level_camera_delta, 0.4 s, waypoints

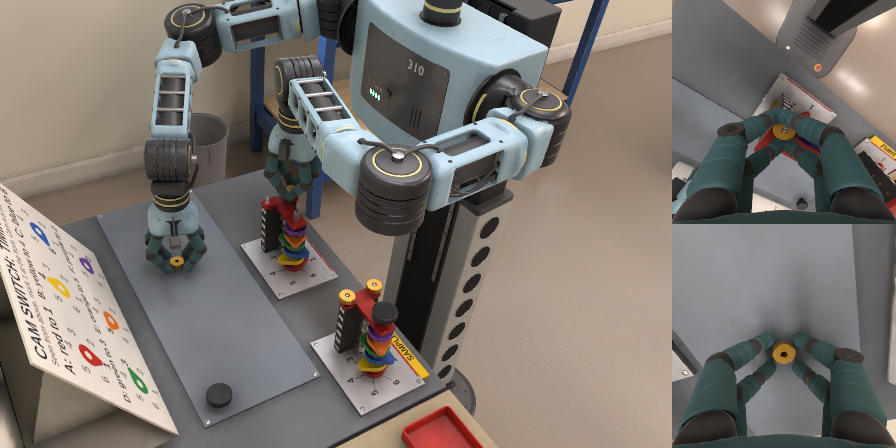R -210 864 870, 0 100 0, -97 0 -23, 18, tips 19 -17 131, 19 17 131, -19 17 131, -19 -17 131. L -13 746 950, 0 100 0, 92 0 -39, 0, tips 19 0 127, 19 -8 132, -19 -5 130, -19 5 130. Camera 887, 6 65 75, 100 -9 0

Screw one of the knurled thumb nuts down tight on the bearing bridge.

R500500499500500500499t500500500i500500500m500500500r500500500 L499500500500566500500t499484490i500534476m500531478r500469478
